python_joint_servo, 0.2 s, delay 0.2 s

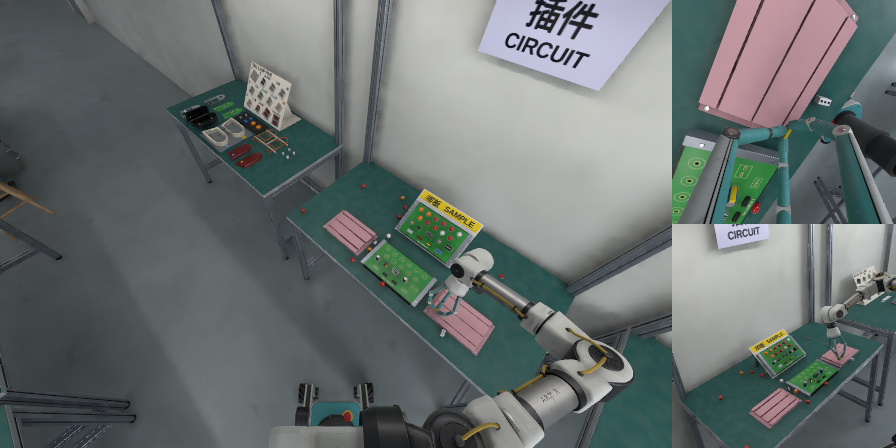R joints 76 73 -94 105 97 -77 -106, 438 -404 804, -21 21 -96, -67 68 29, 7, tips 0 -1 197, 13 6 199, -13 6 199. Torso joints 365. Base. Camera 75 -11 1881, 58 1 -81, 0 -100 -1
arm.servo_j([1.326, 1.279, -1.637, 1.833, 1.694, -1.345, -1.845])
arm.gripper.move(0.007)
arm.move_thumb(0.000, -0.001, 0.197)
arm.move_index(0.013, 0.006, 0.199)
arm.move_middle(-0.013, 0.006, 0.199)
torso.move(0.365)
base.move(0.000, 0.000, 0.000)

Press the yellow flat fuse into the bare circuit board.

arm.servo_j([1.301, 1.262, -1.640, 1.794, 1.708, -1.325, -1.866])
arm.gripper.move(0.000)
arm.move_thumb(0.000, 0.003, 0.195)
arm.move_index(-0.006, 0.001, 0.192)
arm.move_middle(0.007, 0.001, 0.191)
